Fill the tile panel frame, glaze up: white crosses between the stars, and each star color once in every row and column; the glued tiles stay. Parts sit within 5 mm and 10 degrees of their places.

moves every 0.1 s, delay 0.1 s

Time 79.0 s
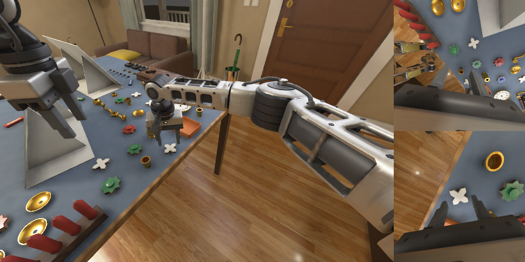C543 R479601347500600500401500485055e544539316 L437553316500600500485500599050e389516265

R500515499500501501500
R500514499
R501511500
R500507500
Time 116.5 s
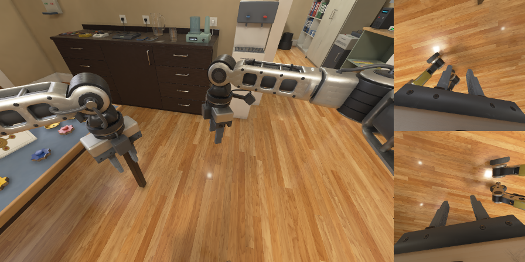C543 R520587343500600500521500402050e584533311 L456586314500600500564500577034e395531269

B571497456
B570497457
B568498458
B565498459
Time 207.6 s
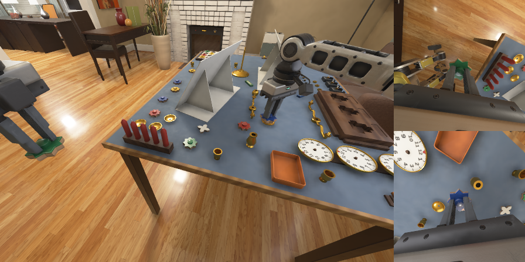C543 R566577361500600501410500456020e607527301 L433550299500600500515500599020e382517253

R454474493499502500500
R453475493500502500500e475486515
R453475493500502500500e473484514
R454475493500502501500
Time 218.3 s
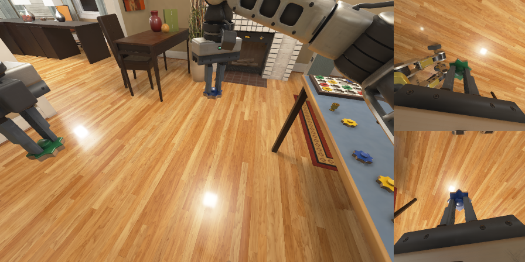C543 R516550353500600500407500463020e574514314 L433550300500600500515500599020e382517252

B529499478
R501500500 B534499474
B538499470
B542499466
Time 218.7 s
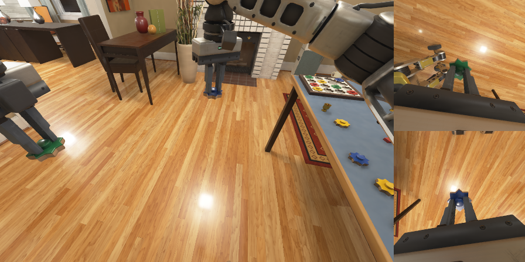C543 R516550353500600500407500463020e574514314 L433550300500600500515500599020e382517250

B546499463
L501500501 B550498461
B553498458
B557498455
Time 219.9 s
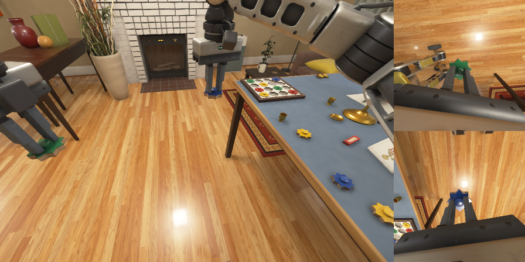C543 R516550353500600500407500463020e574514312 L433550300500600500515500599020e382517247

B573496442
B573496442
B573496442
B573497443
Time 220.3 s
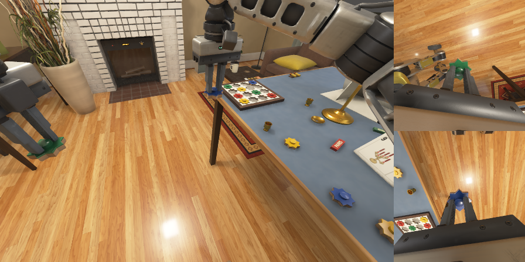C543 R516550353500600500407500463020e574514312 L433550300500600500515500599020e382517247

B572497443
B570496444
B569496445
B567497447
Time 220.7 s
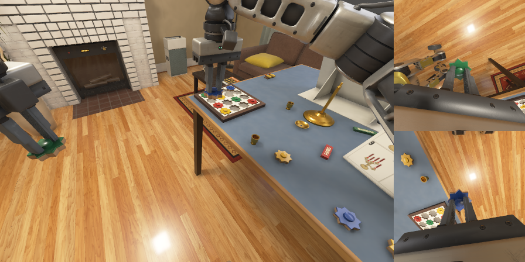C543 R516550353500600500407500463020e574514312 L433550300500600500515500599020e382517247

B565497449
B562497451
B559497453
B556498455
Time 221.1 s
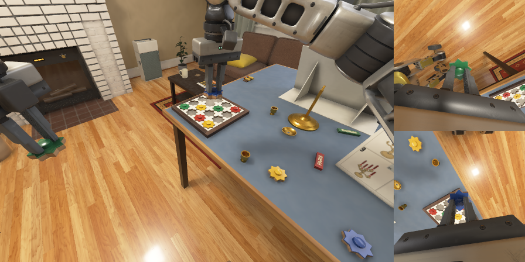C543 R516550353500600500407500463020e574514313 L433550300500600500515500599020e382517248

B553498458
B550498461
B546499464
B541499467
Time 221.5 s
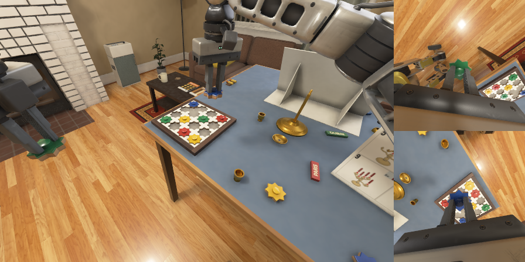C543 R516550353500600500407500463020e574514313 L433550300500600500515500599020e382517249

B537499471
B533499474
B528500478
R499499500 B523500482
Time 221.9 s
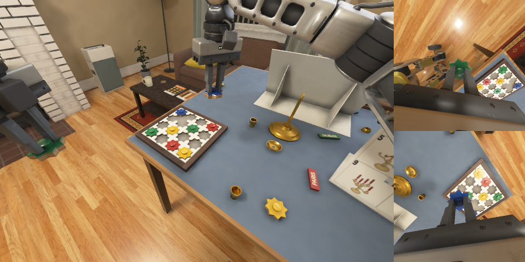C543 R516550353500600500407500463020e574514314 L433550300500600500515500599020e382517251

L499499498 B518500485
B514500489
B509500493
L500500500
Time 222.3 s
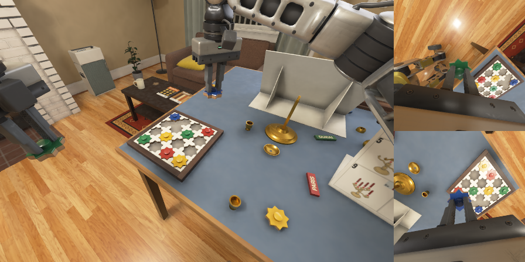C543 R516550353500600500407500463020e574514314 L433550299500600500515500599020e382517252

R500500499
hold
hold
hold
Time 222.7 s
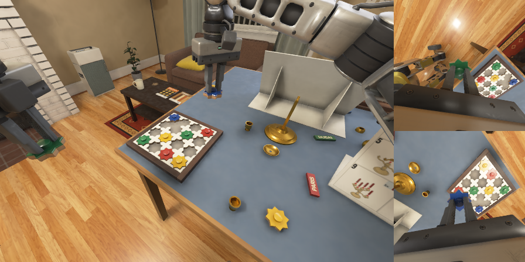C543 R516550353500600500407500463020e574514315 L433550300500600500515500599020e382517254

R504502496 L506503503
R509505490 L513507508
R515510484 L522512515
R520514478 L530517520
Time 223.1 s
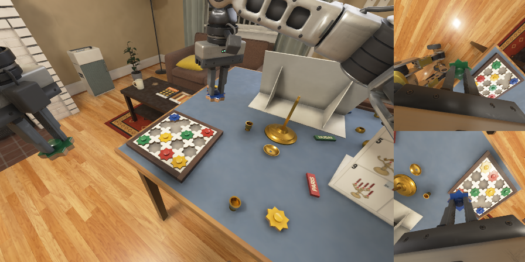C543 R519552350500600500407500463020e577515314 L437552302500600500515500599020e383517256

R525517473 L536521523
R529518469499501500500 L539522525
R530519468 L540523526
R530519468 L540523526
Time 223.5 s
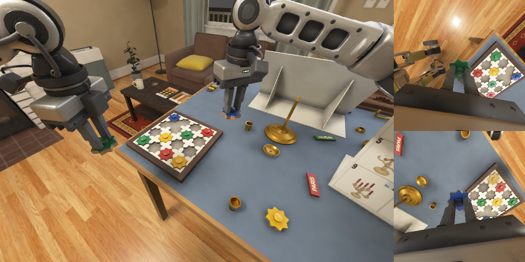C543 R530559338500600500407500464020e592520310 L453562312500600499515501599020e393518271

R528518470e533506478 L540523526
R525516473500501500500 L540523526
R520513478 L540523526
R516511482 L540522526
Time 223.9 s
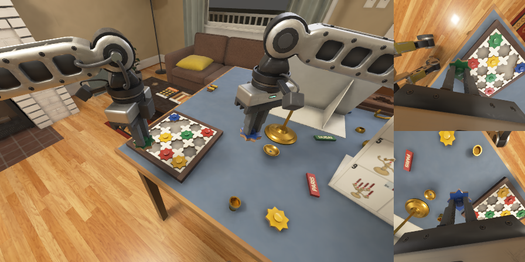C543 R542567325500600501406500465020e607523300 L471572324500600499515501599020e408522285

R512507488 L539523526
R508505492 L539524526
L537524525
L533525522
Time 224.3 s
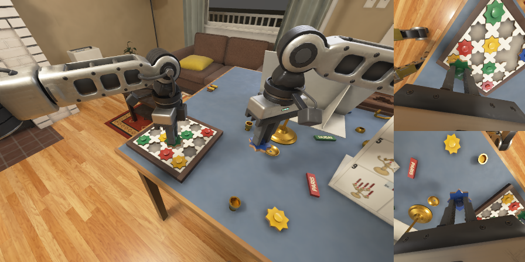C543 R546570320500600500406500465020e613525294 L488582335500600499515501599020e426527294

L523525517
L514524511
L506519505
L502513502
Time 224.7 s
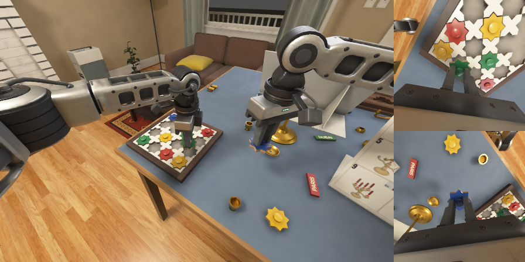C543 R546570320500600500406500465020e613526294 L497593341500600500515500599020e440533297

L500506500
hold
hold
L500500500
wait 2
L500503500500501500500
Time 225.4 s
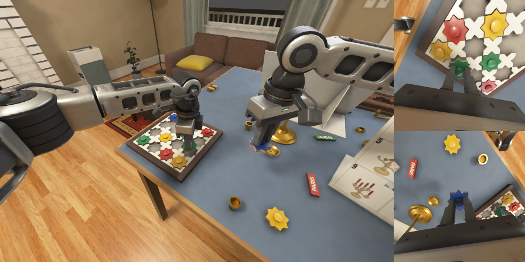C543 R546570320500600500406500465020e613526294 L497596342500600500515500599020e441534297

L500506500
L500508500
L500508500
L500508500
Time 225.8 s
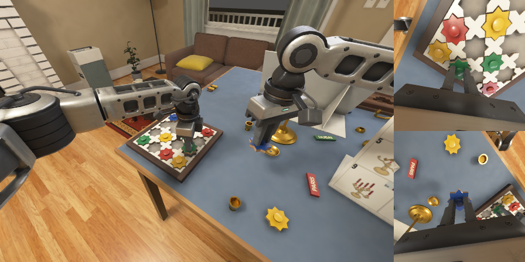C543 R546570320500600500406500465020e613526294 L498598341500600500516500599020e441536297

L500508500
L500507500
L500506500
L500505500
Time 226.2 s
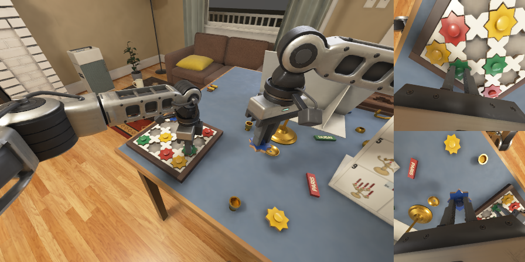C543 R546570320500600500406500465020e613526294 L498602342500600500516500599020e441537297

L500504500
hold
hold
L499501499500500500514
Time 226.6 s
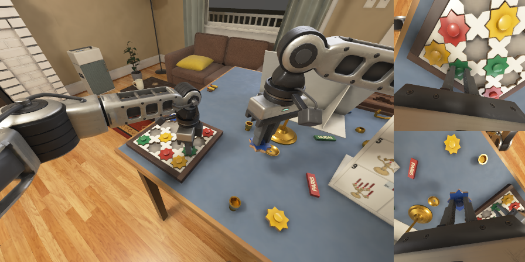C543 R546570320500600500406500465020e613526294 L498603342500600500516500599020e441538297

hold
hold
L500501500
R497501501 L500497500
R491502504 L500490500
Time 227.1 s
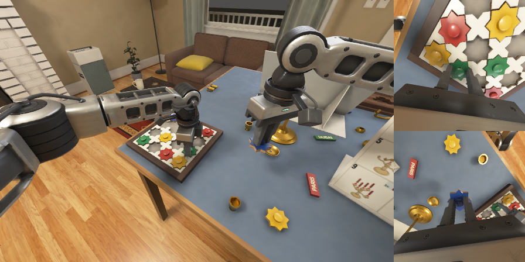C543 R546570320500600500406500465020e613526294 L497603341500600500516500599034e441538297

R482505509 L495480497
R472508514 L487471492
R464510517 L476473484
R459511520 L464482476
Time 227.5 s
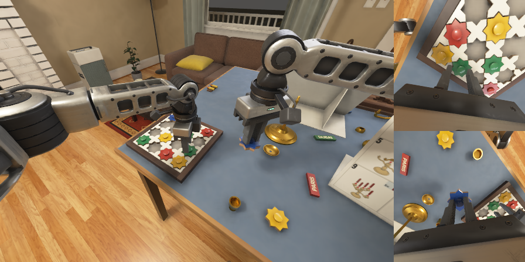C543 R539572324500600500406500465020e606526301 L495595340500600500516500599034e437534297

R456512521 L457489472
R455513521 L455493470e450491480
R456512521 L456495470
R456512522e456503516 L457496471
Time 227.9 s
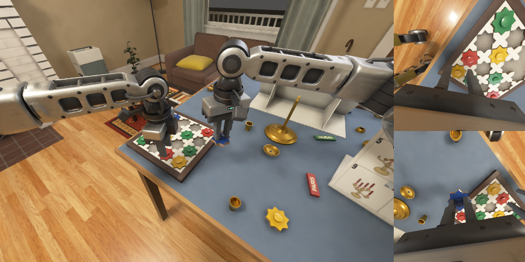C543 R520578333500600500406500465020e589528312 L477589328500600501516499599034e416530290

R456513522e454502513 L461497474
R456513521e454503509 L468497479
R458513521 L476498484
R461515520 L484499489
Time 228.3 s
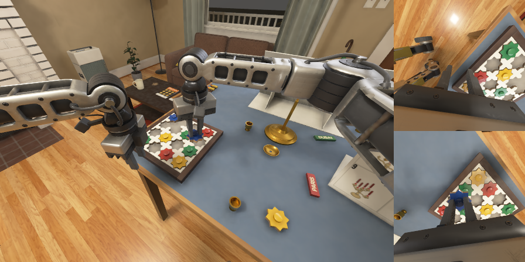C543 R500583342500600500406500465020e568530318 L461587317500600501516499599034e399528279

R469518516 L491499494
R479520511 L496500498
R489519506
R496515503
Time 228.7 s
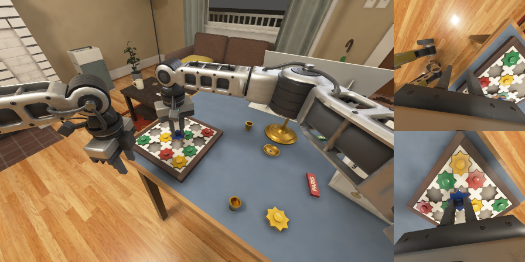C543 R487591349500600500406500465020e552534318 L456587314500600500516500599034e395528275

R500509501
hold
R500501500
R500500500
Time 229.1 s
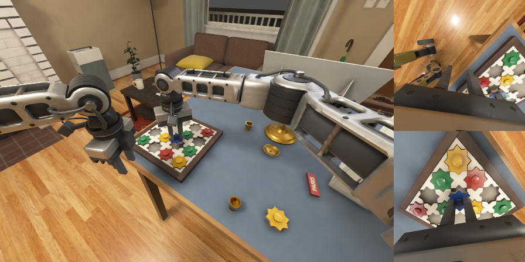C543 R485596350500600500406500465020e550536318 L456587314500600500516500599034e395528275

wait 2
R500503500
R500506500
R500508499
R501508499
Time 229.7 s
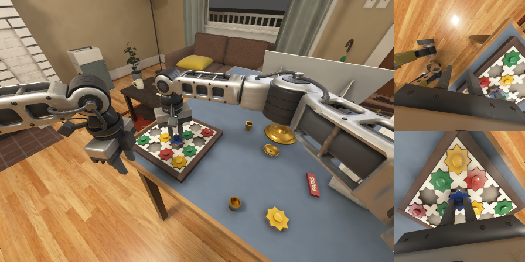C543 R485597350500600500406500465020e550537317 L456587314500600500516500599034e395528275

R501508500
R500508500
R499507500
R500506500
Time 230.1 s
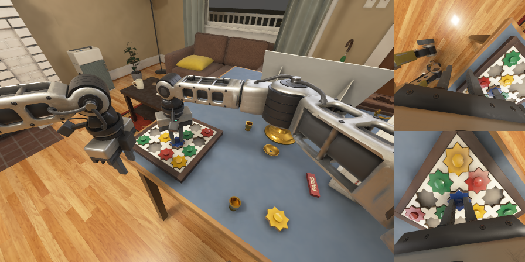C543 R486601350500600500406500465020e550539317 L456587314500600500516500599034e395528275

R500505500
R500504500
hold
hold
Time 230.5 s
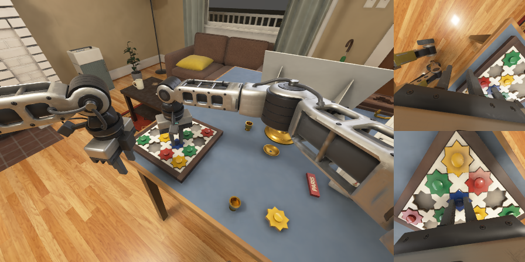C543 R486603350500600500406500465020e550540317 L456587314500600500516500599034e395528275

R500501500500500500514
hold
R500501500
hold
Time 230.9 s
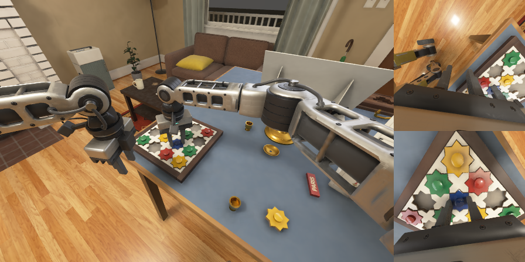C543 R486603350500600500406500465034e550540317 L456587314500600500516500599034e395528275

R500496500
R500489500
R505479500500499500500e505486503
R514470499500496500500
R527469497500494500500
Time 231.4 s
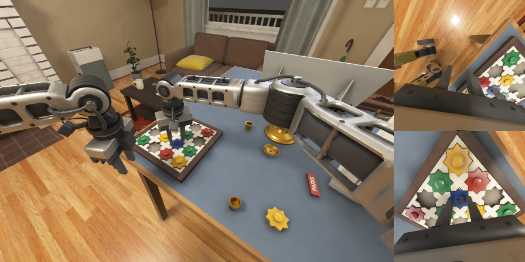C543 R486598350500600500407500464034e551537317 L456587314500600500516500599034e395528275

R541476496499493500500
R549482496499493500500
R552486495500492500500
R553487495500492499500e548492490
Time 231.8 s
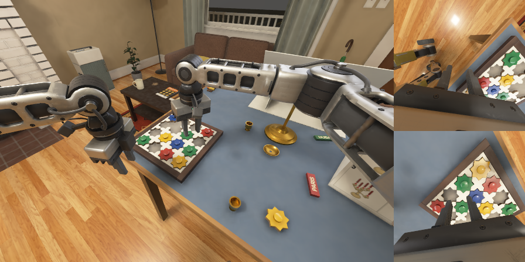C543 R502587348500600500411500455034e568532318 L456587314500600500516500599034e395528275

R553487495499492499500e546491487
R553488495499492500500e545494483
R553488495500492500500e543495480
R552488495500492499500e541495477
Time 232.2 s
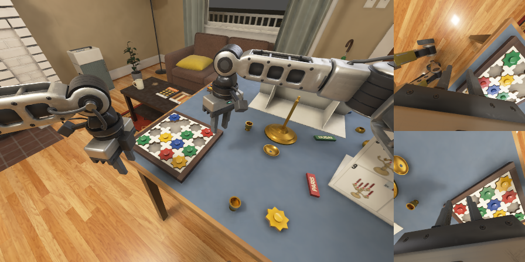C543 R526582346500600500417500444034e590529311 L456587314500600500516500599034e395528275

R552487495499492499500e538495475
R551488495499493500500
R549488495500493500500 L500499500
R544490496500493499500
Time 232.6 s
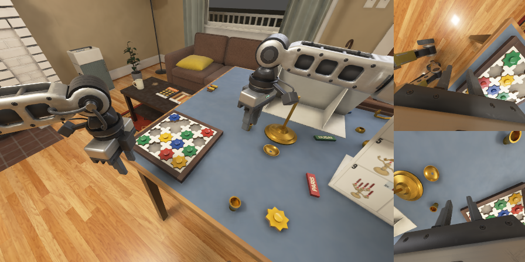C543 R549576344499600500424500435034e607527301 L456587314500600500516500599034e395528275

R536491497500495499500
R527494498499496500500
R518496498499497500500
R510497499
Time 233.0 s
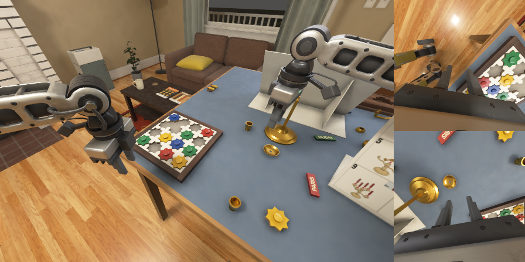C543 R565572342500600500430500428034e616527291 L456587314500600500516500599034e395528275

R504498500
hold
hold
hold
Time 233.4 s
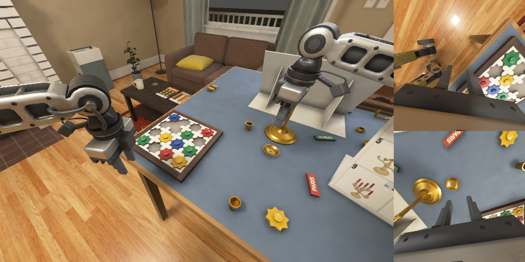C543 R568571342500600500431500428034e617527290 L456587314500600500516500599034e395528275

B497500502
B489500506
B477500512
B465499519
B455499525
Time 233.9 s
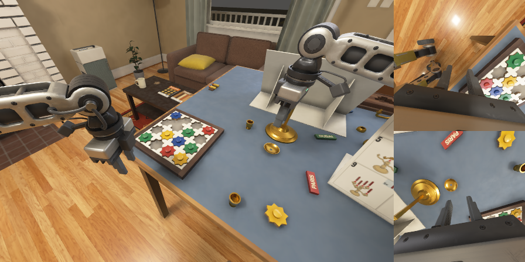C543 R568571342500600499431499428034e617527290 L456587313500600500516500599034e395528274

R500500499 B447499529
B441498532
B437498534
R500500500 B436498535
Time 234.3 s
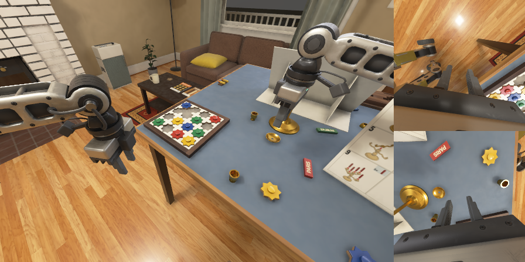C543 R568571342500600499431500428034e617527290 L456587314500600500516500599034e395528275

B438498535
B441498533
L500500500 B447498529
B455499525
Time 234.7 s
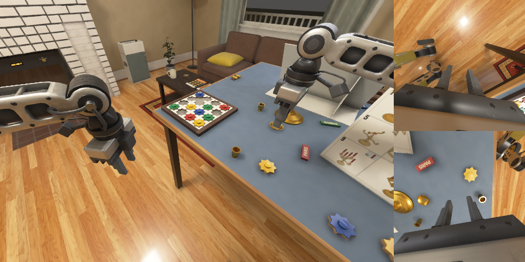C543 R568571342500600500431500428034e617527290 L456587314500600500516500599034e395528275

B464499520
B475500514
R501500500 B487500507
L500501502 B496500499
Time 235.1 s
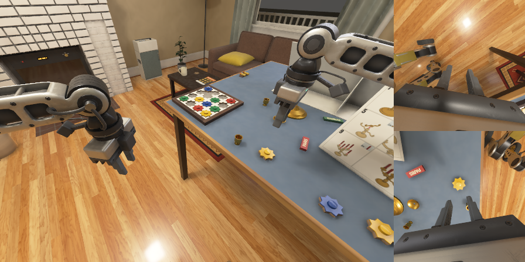C543 R568571342500600500431500428034e617527291 L456587314500600500516500599034e395528275

B496500490
B491500479
R501500499 L501499499 B485501467
B480501457
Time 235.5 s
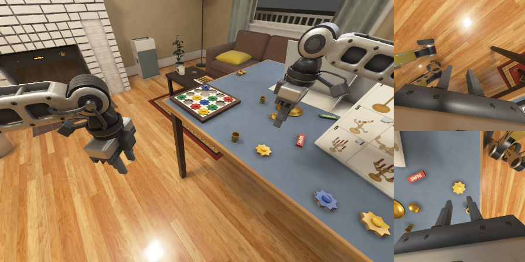C543 R568571342500600499431500428034e617527290 L456587314500600500516500599034e395528275

R501500500 L501500500 B476501448
R501499499 B472501441
B470502434
B468502429
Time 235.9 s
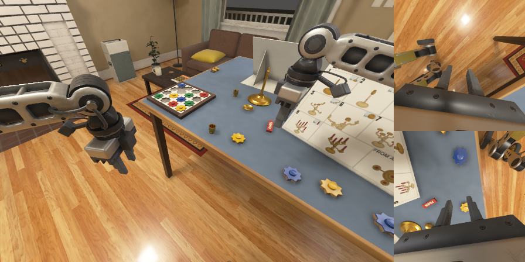C543 R568571342500600499431500428034e617527290 L456587314500600500516500599034e395528275

R500500500 L500500500 B466502425
B465502423
B465503423
L500500500 B466503425
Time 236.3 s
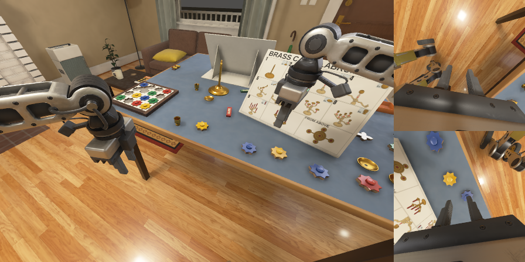C543 R568571342500600500431500428034e617527290 L456587314500600500516500599034e395528275

B468502428
B470502433
B473502439
L499500500 B476501447
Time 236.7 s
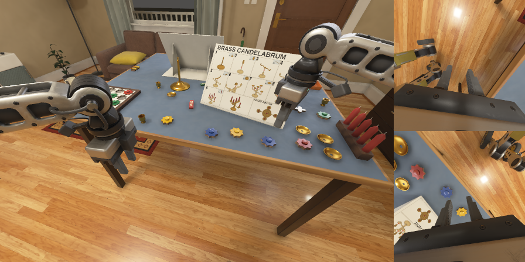C543 R568571342500600500431500428034e617527290 L456587314500600500516500599034e395528275

R499500500 B480501456
B485500466
R499500501 L499500500 B490500477
B494500488
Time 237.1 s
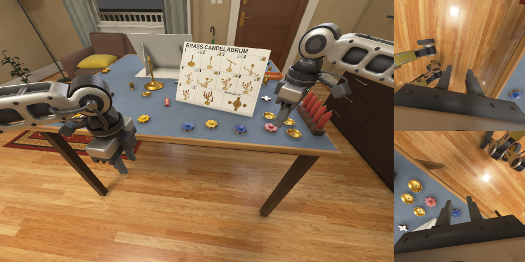C543 R568571342500600500431500428034e617527290 L456587314500600500516500599034e395528275

R498500501 L499500500 B500500495
B510500496
B521500493
B530500488
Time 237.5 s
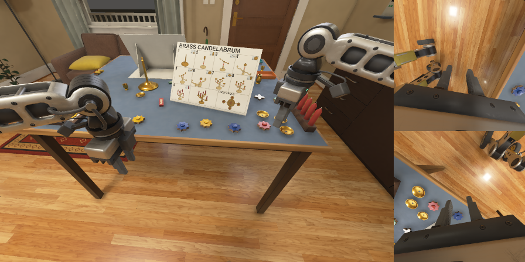C543 R568571342500600500431500428034e617527291 L456587314500600500516500599034e395528276

L500501501 B539499484
B548499480
R501501501 B555499477
B560499475
